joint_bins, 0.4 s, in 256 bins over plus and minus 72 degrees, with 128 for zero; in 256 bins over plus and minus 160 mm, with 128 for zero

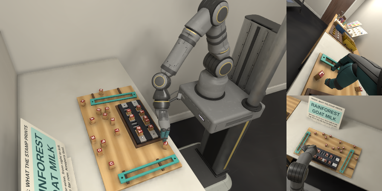R joints 0 17 11 126 62 33 -112, 401 163 80, 0 1 -100, 35 94 1, 16, tips 13 19 105, 13 59 105, 5 36 62. Torso joints 581. Base. Camera 732 646 754, -34 -70 -63, -92 40 5

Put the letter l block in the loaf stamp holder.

128 127 131 132 139 121 125 49 128 128 128 128 128 128 128 128 128 128 128 128 128
